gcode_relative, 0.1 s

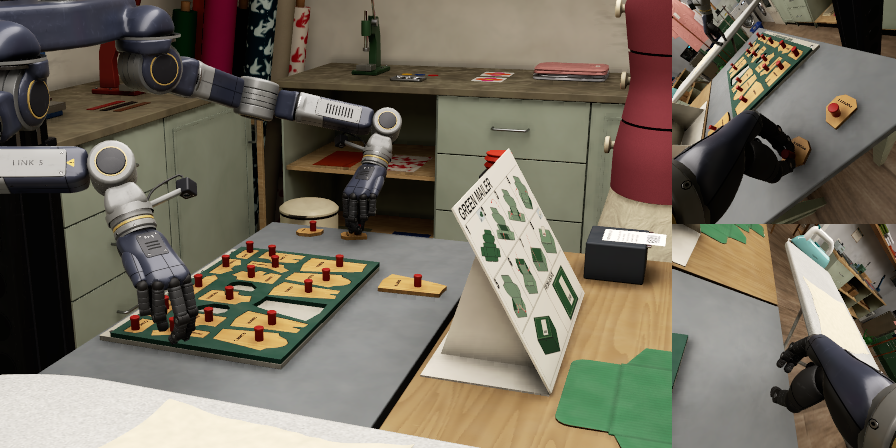R 462 -378 112, 0 0 -100, 87 -50 0, 30, tips 15 24 124, 24 69 125, 6 69 125, -10 40 66, -22 39 60. L 446 427 26, 0 0 -100, 14 99 0, 8, tips 14 -31 125, 24 -54 126, 6 -54 126, -10 -40 66, -22 -39 60. Base. Camera 1099 -1389 612, -35 89 -29, 93 36 -1

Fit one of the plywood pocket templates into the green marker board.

T1 G91 G1 X0.0 Y0.0 Z0.0 A0.0 B0.0 C0.0 S30.4
T2 G91 G1 X-0.1 Y-1.0 Z0.8 A0.0 B0.0 C0.0 S0.0
T2 M100 (ring) 0.0 0.0 -1.0
T2 M100 (little) -0.2 0.0 -1.6
